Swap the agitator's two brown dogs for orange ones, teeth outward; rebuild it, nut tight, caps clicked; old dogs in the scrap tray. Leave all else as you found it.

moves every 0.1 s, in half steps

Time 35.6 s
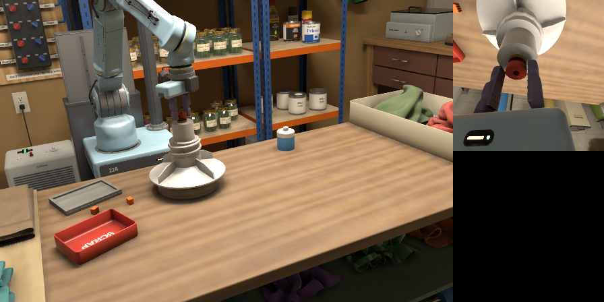C521 R471583522500600500569500572035e418502578

R508500488502608499500
R507500486502608499500
R503500486500608500500
R500500485500608500500
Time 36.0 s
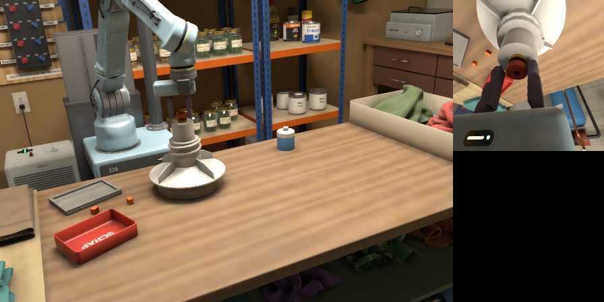C521 R472583519500600500600500497035e423503579

R496500486500608500500
R494500485500608500500
R491500489502610499500
R487500490502608499500
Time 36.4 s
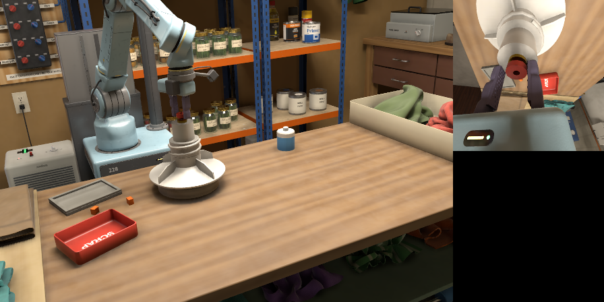C521 R471583517500600500565500424035e427504580

R486500493500610500500
R485500496500610500500
R485500500500610500500
R486500502502610499500
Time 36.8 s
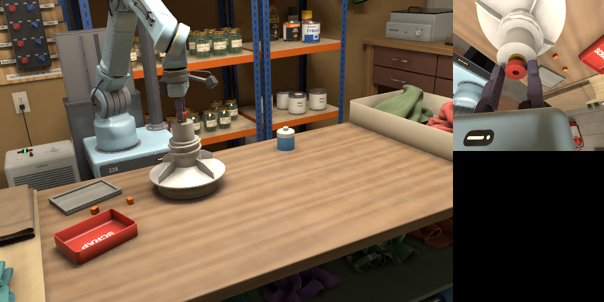C521 R467583515499600500488500401035e430504583

R488500507502608499500
R490500511500602500500
R495500509500570500500
R499500503500528500500
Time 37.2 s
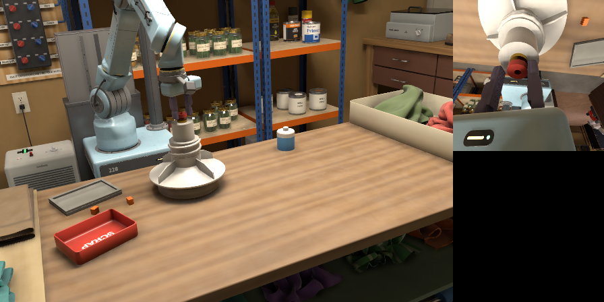C521 R465583517500600500426500432035e432503587

hold
hold
R500500500500494500480
R502500499500482500500
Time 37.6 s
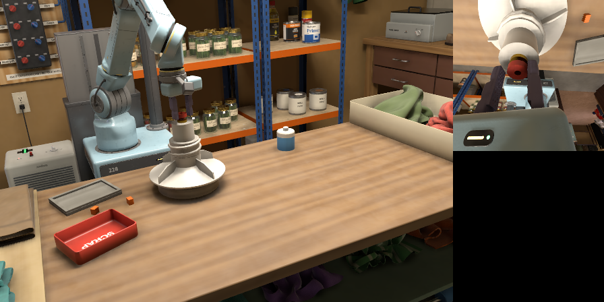C521 R465583517500600500426500433035e432503587

R505500498500452500500
R507500497500424500500
R509498496499404498500
R512498497498394501500e479500481
